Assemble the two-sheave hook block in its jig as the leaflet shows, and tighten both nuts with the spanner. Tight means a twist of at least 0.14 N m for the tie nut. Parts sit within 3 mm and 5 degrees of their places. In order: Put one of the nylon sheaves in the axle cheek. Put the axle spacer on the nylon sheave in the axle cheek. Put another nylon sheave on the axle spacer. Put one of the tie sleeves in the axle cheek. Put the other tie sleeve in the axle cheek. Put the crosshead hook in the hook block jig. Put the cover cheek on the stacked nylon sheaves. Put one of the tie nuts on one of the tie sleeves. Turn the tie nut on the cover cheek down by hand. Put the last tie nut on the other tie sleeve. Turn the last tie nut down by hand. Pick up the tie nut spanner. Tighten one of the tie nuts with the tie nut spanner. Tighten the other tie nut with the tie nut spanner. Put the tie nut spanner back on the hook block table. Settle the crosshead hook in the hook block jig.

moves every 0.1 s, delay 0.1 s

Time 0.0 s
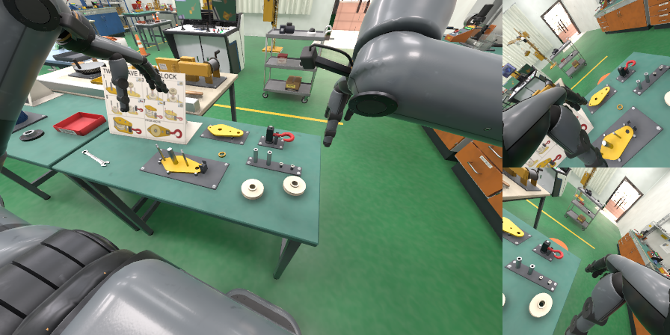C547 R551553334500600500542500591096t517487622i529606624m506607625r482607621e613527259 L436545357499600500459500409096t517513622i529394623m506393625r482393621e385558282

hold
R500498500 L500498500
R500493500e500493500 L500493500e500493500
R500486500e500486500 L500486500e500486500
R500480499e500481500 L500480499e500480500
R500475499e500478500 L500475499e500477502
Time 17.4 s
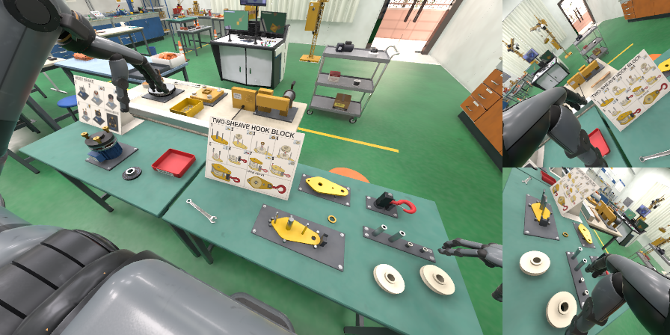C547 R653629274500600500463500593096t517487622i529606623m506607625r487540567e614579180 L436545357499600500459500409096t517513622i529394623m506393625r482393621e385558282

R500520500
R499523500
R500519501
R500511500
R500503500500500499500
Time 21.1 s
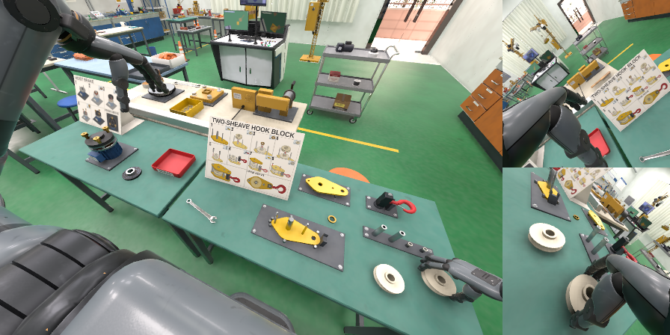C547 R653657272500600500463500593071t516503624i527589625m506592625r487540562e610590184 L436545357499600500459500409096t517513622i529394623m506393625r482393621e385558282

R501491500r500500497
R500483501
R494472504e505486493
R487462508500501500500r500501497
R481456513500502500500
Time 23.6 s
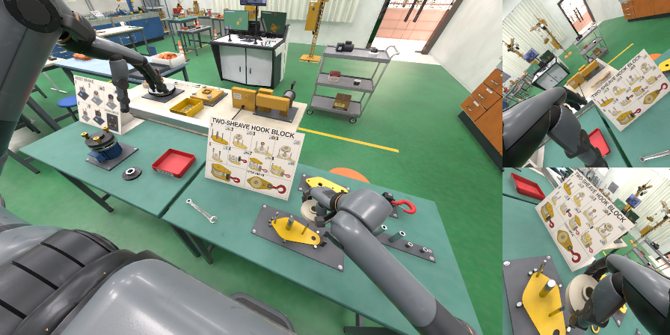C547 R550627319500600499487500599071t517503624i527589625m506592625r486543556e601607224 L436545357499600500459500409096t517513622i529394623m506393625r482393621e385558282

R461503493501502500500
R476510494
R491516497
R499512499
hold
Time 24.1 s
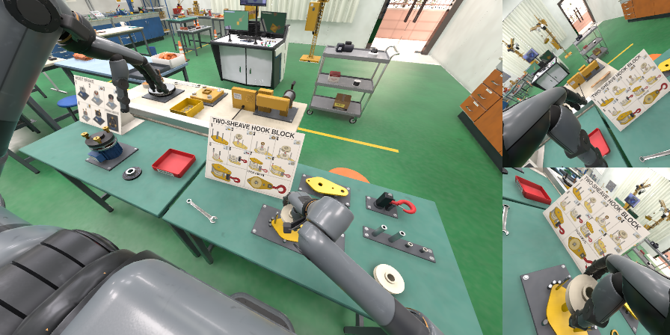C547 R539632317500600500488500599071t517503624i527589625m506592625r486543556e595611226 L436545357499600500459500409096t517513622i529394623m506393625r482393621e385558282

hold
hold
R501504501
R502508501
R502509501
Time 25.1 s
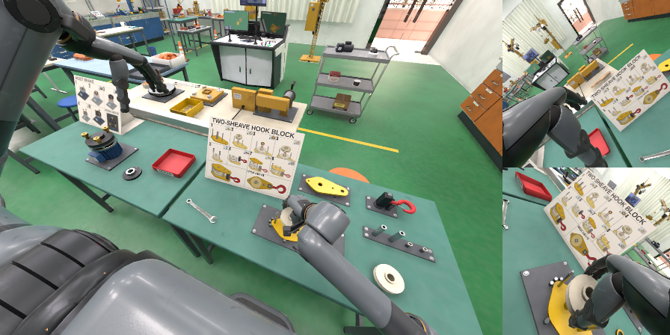C547 R540637318500600500488500599071t518503624i527589625m506591625r486543556e595612224 L436545357499600500459500409096t517513622i529394623m506393625r482393621e385558282

hold
hold
R500509500
R500520500
R500528500
R500529500
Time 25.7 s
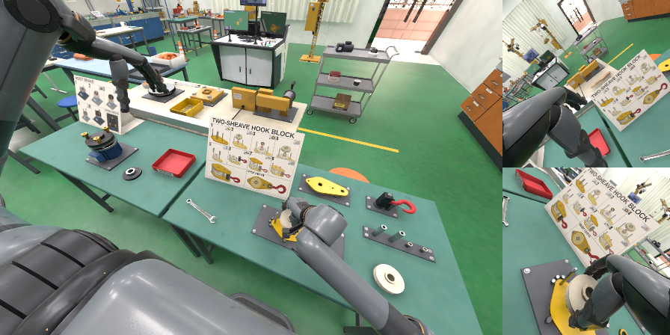C547 R540643318500600500488500599071t518503624i527589625m506591625r486543556e594612221 L436545357499600500459500409096t517513622i529394623m506393625r482393621e385558282

R500525500
R500519500
R500513500
R500509500
R500505500t503543493m500478497
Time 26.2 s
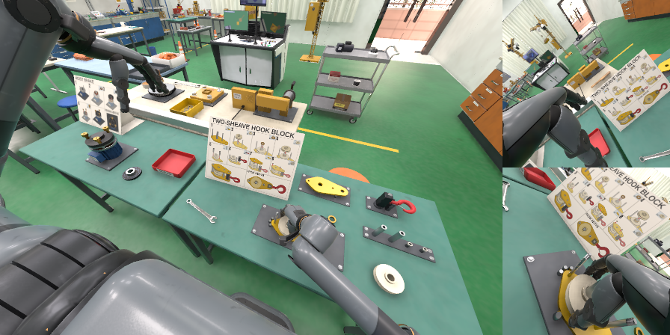C547 R540654318500600500488500599071t518503624i527589625m506591625r486543556e593614219 L436545357499600500459500409096t517513622i529394623m506393625r482393621e385558282

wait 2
Rt501522499i499489500m500489499
Rt501500500i500499500m500499500
Rt500499500i500501500m500501500
Rt500499500i500502500m500502500
Rt500499500i500502500m500502500
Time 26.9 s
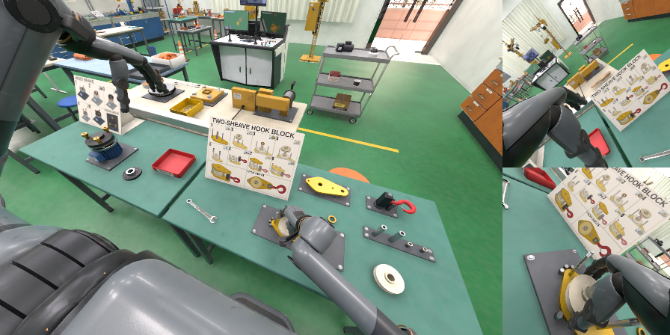C547 R540655318500600500488500599076t518500624i528592625m506594625r486543556e593614219 L436545357499600500459500409096t517513622i529394623m506393625r482393621e385558282

Rt500499500i500503500m500503500
Rt500492499i501510500m500508500r500498504
Ri501509500r500499505
Rr500499505
Rt499498500r500499506
hold
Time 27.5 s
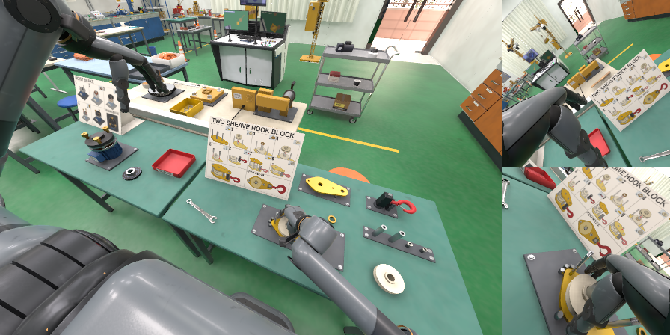C547 R540655318500600500488500599093t517492623i529601625m506602625r487542562e593614219 L436545357499600500459500409096t517513622i529394623m506393625r482393621e385558282

Rr500499504
R500495500
R500485500r500499502
R500473500
R500462500r500500501
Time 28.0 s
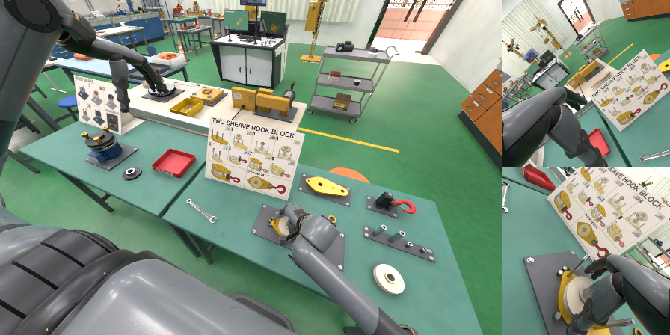C547 R540649318500600500488500599093t517492623i529601625m506602625r487540567e593613220 L436545357499600500459500409096t517513622i529394623m506393625r482393621e385558282

R500457500
R500457500
R500467500
R500485500
hold
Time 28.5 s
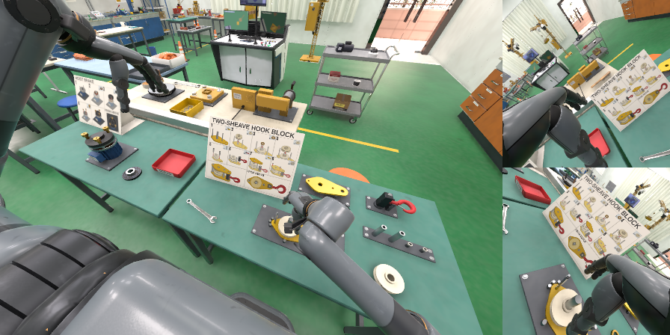C547 R540631318500600501488499599093t517492623i529601625m506602625r487540567e595612225 L436545357499600500459500409096t517513622i529394623m506393625r482393621e385558282

hold
R500500499t500499500m500499500
Rt500498500i500501500m500486499e503498502
Rt500497499i500503499m500458485
Rt500496499i500503499m500446462
Ri500502499m500460455
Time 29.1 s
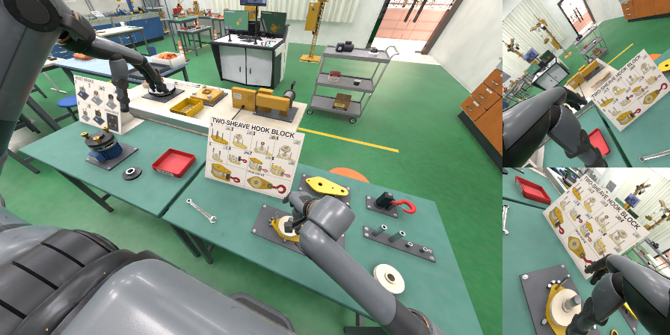C547 R540631318500600500488500599076t516489623i529602625m506562610r487540567e596611226 L436545357499600500459500409096t517513622i529394623m506393625r482393621e385558282

Rm500482466
hold
Rm500499494
hold
R507499502500498500500t501505502i500497500
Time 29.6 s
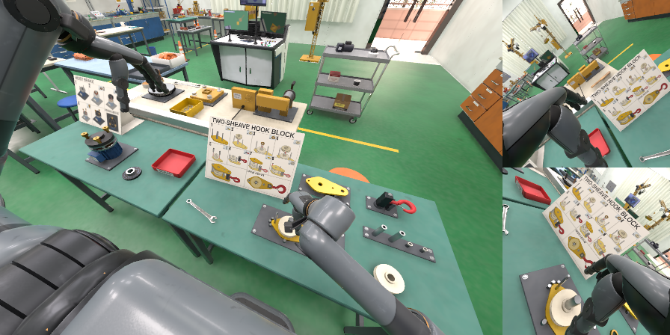C547 R540631318500600500488500599069t516487622i529601625m506544575r487540567e596611226 L436545357499600500459500409096t517513622i529394623m506393625r482393621e385558282

R518499505500495500500t500510502i499491500
R531499508500491500500t500511502i499491500
R543499511500487500500t500512501i499493499
R551500513500484500500t500508500i499494493
R553501514500483500500i499491488
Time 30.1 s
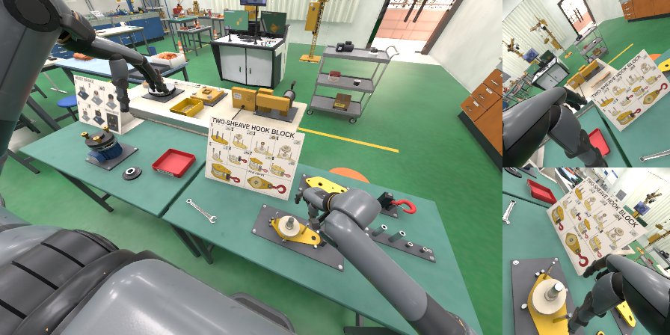C547 R557631322500600500470500595047t517503625i527588625m506544575r487540567e607603222 L436545357499600500459500409096t517513622i529394623m506393625r482393621e385558282

R552507514500484500500t500502496i499489485
R548517513500485500500t500506491i499492489
R542528511500487500500t501511484i500497494
R536535509500489500500t500510486i500498498
R528534507500491500500t500504499i500497499r500500499
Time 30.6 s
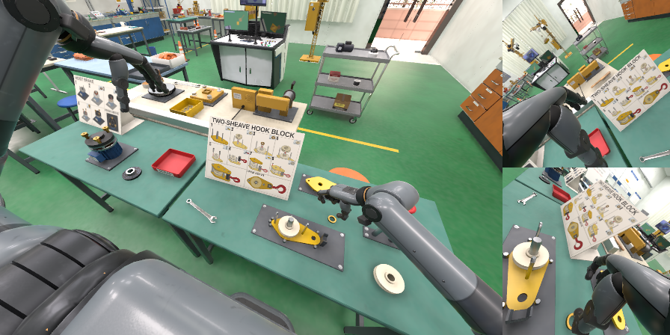C547 R582641328500600500446500584030t518514610i527577609m506544575r487540567e614594222 L436545357499600501459500409096t517513622i529394623m506393625r482393621e385558282

R520526505500494500500t500509503i499489497m500500498r500500497
R512516503501496500500t500501499i500499500m500500501r500499500
Rt501507495i500495499m500500499r500500499
Rt500494497i501506502m500500501r500500502
Rt499495500i500503501
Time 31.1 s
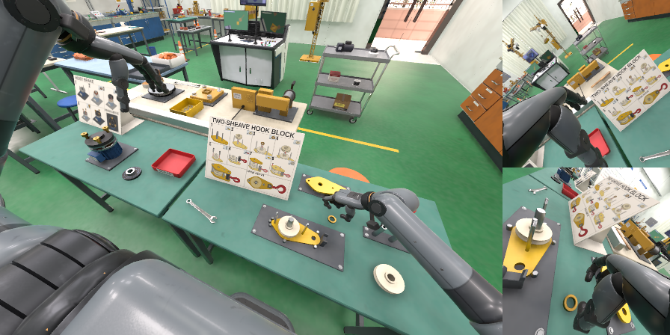C547 R588649330500600501440499580021t518520609i526571608m506544574r487540566e614594224 L436545357499600500459500409096t517513622i529394623m506393625r482393621e385558282

Rt499497498i500505501r500500501
R501505499
R502513497
R502520495
R502524496
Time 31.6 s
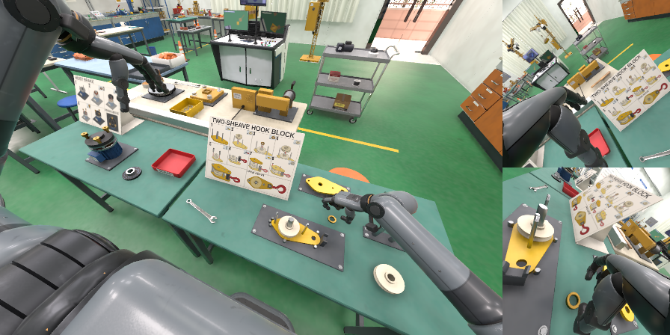C547 R588654329500600500441500580027t517517607i527576609m506544575r487540567e613595223 L436545357499600500459500409096t517513622i529394623m506393625r482393621e385558282

R501523497
R501518498
R501512500
R500509500
R500506500
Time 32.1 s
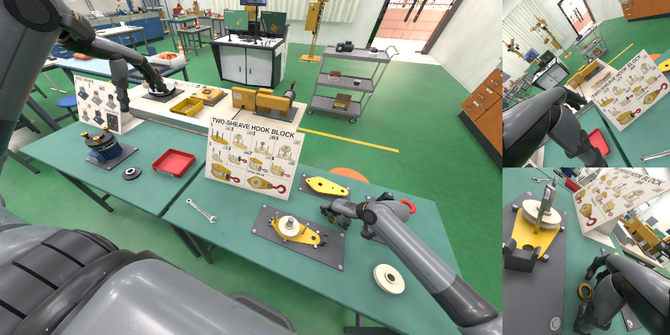C547 R589663328500600500441499580027t517517607i527576609m506544575r487540567e611598223 L436545357499600500459500409096t517513622i529394623m506393625r482393621e385558282

R500503500
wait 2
Rt501503500i500498500
Rt500505500i499495500
hold
Ri500495500
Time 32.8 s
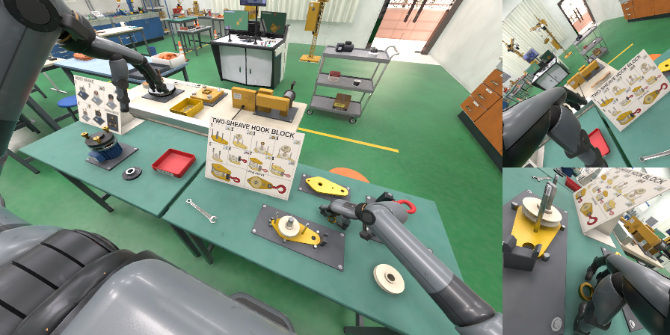C547 R589663328500600501441499580022t517520607i526573608m506544575r487540567e611598223 L436545357499600500459500409096t517513622i529394623m506393625r482393621e385558282

Rt500502501i500496501
Rt500502501i499496501
Rt500503500i499496500
Rt500503500i499495500
Rt501500500i500499500
Rt501502500i500498499m500500498r500500498
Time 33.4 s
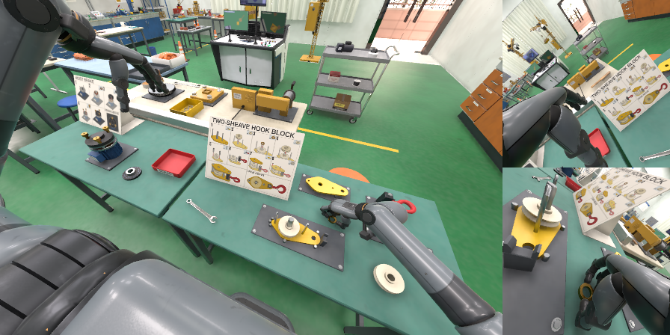C547 R589663328500600501441499580016t517523608i526566609m506544575r487540567e611598223 L436545357499600500459500409096t517513622i529394623m506393625r482393621e385558282

Rm500500497r500500497
Rt500503500i500496499
Rm500500497r500500497
hold
R500501500t500502499m500500497r500500497
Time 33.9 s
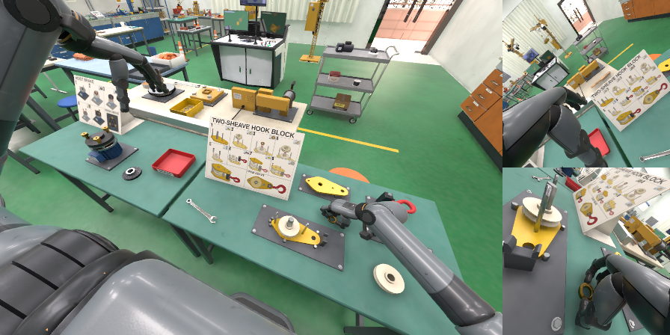C547 R589663328500600500441500580015t517524608i526567609m506544571r487540563e611598223 L436545357499600501459500409096t517513622i529394623m506393625r482393621e385558282

R500498500
R500493500m500500497r500501498
R500486500
R498479499500501500500t500501500i500497499m500500499
R490469498500503500500m500500501
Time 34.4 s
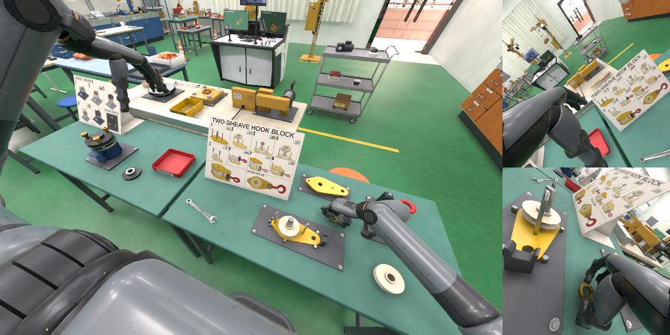C547 R589659328500600500441500581015t517524608i526567609m506544567r487541560e612597222 L436545357499600500459500409096t517513622i529394623m506393625r482393621e385558282

R482461496499506500500r500500501
R477457494499507500500
R475456494500508500500
R469461493500510500500
R463469492500511500500
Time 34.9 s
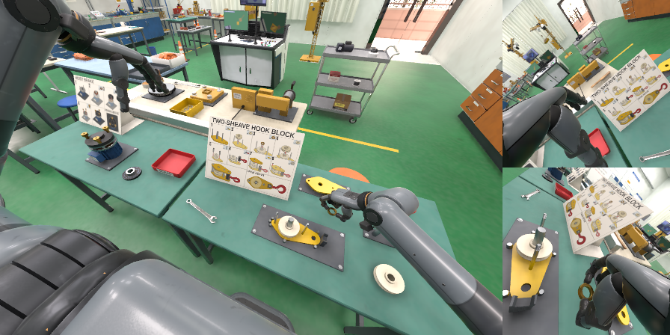C547 R578638326500600500451500587015t517524608i526567610m506544568r487541561e614595219 L436545357499600500459500409096t517513622i529394623m506393625r482393621e385558282

R456481490500513500500i500496498
R452492489499516500500t501502498r500500499
R449500489500517501500m500500499
R450505490500516501500
R457508491500513500500
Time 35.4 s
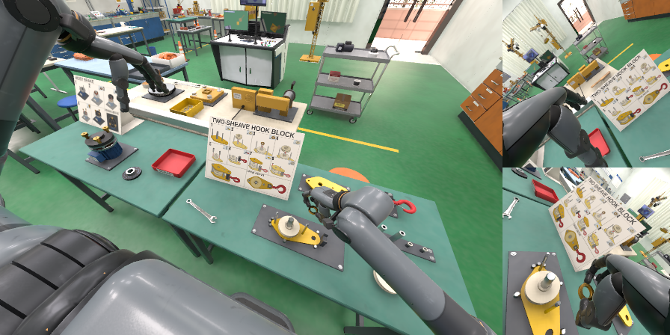C547 R553632320500600500476500597015t517524608i526567609m506544568r487541560e603606222 L436545357499600500459500409096t517513622i529394623m506393625r482393621e385558282

R467510493500510500500
R482514496500506500500
R494516498
R499511500t500501500
R500504500i500497499
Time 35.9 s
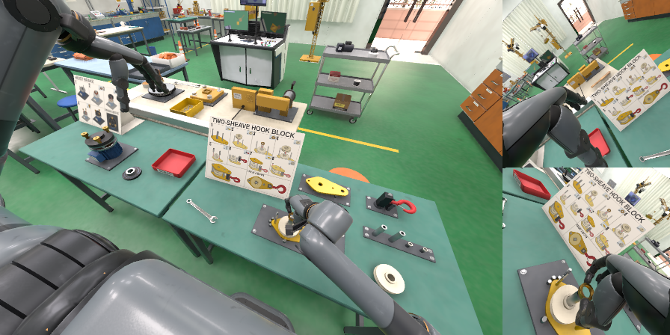C547 R541638318500600500489500599015t517524607i526567609m506544567r487541560e596611223 L436545357499600500459500409096t517513622i529394623m506393625r482393621e385558282

Rm500500501
Rt500501499r500500501
R500500500
R501503501
R501507501
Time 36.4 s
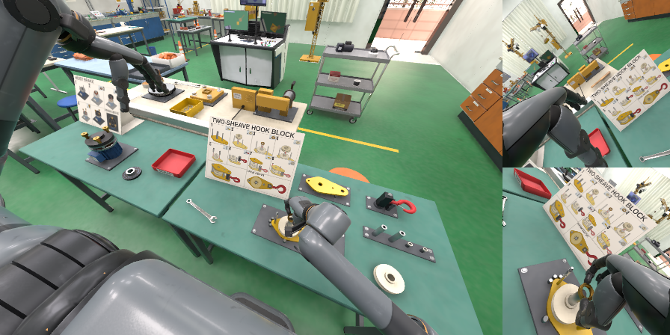C547 R541639318500600500489500599015t517524608i526567609m506544568r487541561e596611223 L436545357499600500459500409096t517513622i529394623m506393625r482393621e385558282

R500508500
R500507500
R500504500
hold
hold
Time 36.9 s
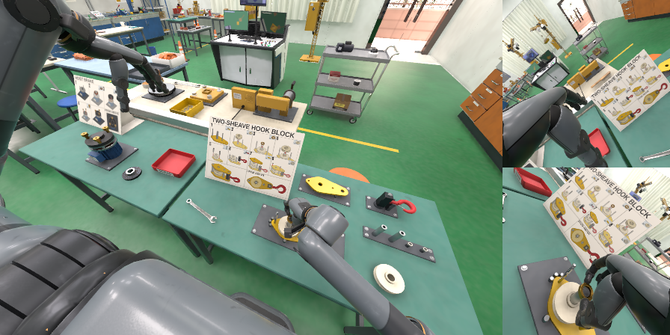C547 R541642318500600500489500599015t517524608i526567609m506544568r487541561e595612222 L436545357499600500459500409096t517513622i529394623m506393625r482393621e385558282

R500508500
R500516500
R500519500
R500517500
R500515500
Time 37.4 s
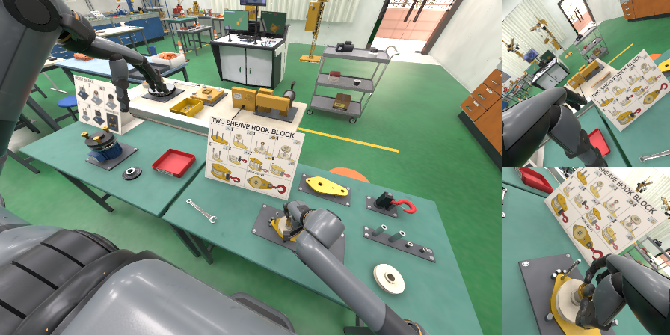C547 R541648319500600500489500599015t517524608i526567609m506544567r487541561e594613220 L436545357499600500459500409096t517513622i529394623m506393625r482393621e385558282

R500516499
hold
hold
Ri500496499
R499500500
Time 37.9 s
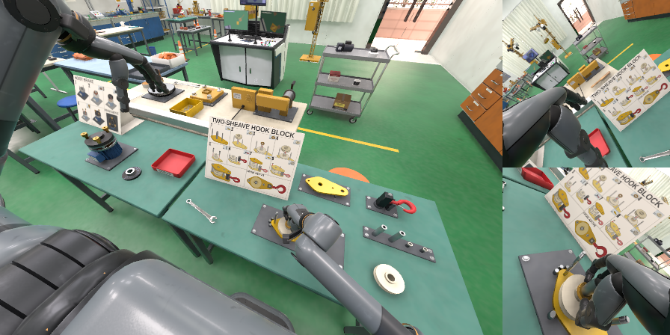C547 R542652318500600500489500599015t517524608i526567609m506544568r487541561e594613219 L436545357499600500459500409096t517513622i529394623m506393625r482393621e385558282

Ri500497499r500500499
Rt500501500i500499500r500500499
Rt500499500i500501500r500500501
Rt500498500i500502500r500500501
Rt500497500i500502500
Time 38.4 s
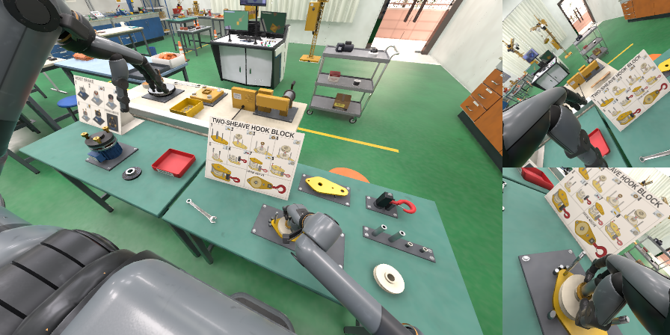C547 R542652318500600500489500599016t517523608i526568610m506544568r487541561e594613219 L436545357499600500459500409096t517513622i529394623m506393625r482393621e385558282

Rt500497500i500502500
Rt500495500i501506500m500500501
Ri501507500m500499504r500499503
Rm500500506r500499504
Rm500500507r500499504
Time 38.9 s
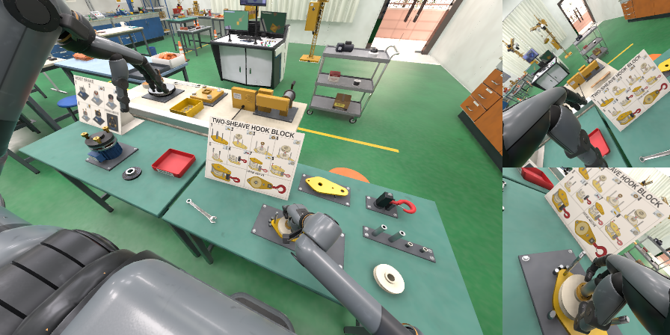C547 R542652318500600500489500599025t517518608i527575610m506543570r487540563e594613219 L436545357499600500459500409096t517513622i529394623m506393625r482393621e385558282

R498499500i500500499
R498493500m500501505r500500502
R498484500m500501504
R499473500
R499466499
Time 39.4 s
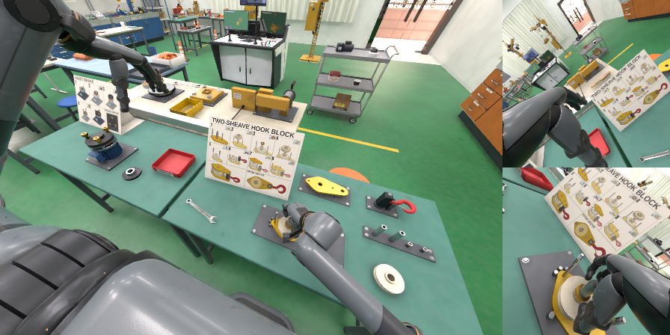C547 R541648318500600500489500599027t517517608i527576609m506544578r487540567e594612220 L436545357499600500459500409096t517513622i529394623m506393625r482393621e385558282

R500464499m500500498
R501468500m500499497
R501481500
R500493500
hold
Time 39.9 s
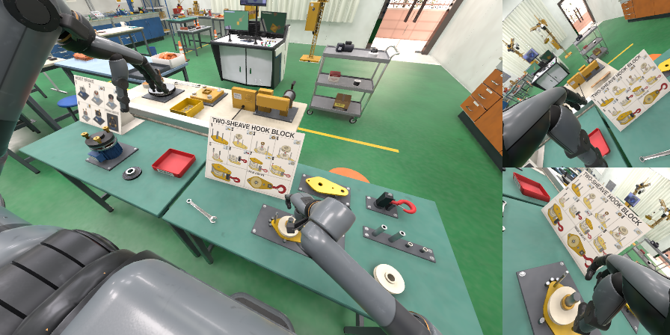C547 R541633318500600500489500599026t517517608i527576609m506544575r487540567e595611224 L436545357499600500459500409096t517513622i529394623m506393625r482393621e385558282

hold
hold
Rt500498503i500504505m500500503
Rt500491511i501513513m500506522
Rt500480515i502523515m500529543
Rt500475511i502525509m500552544
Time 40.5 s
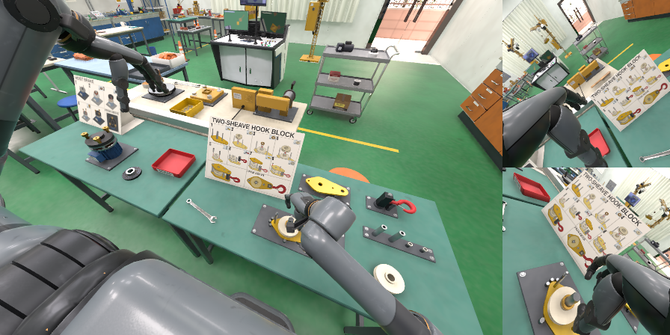C547 R541633318500600500489500599036t517512615i527585619m506545588r487540567e595611224 L436545357499600500459500409096t517513622i529394623m506393625r482393621e385558282

Rt500479504m500553527
Rm500539508
Rt500495499m500519500
hold
hold
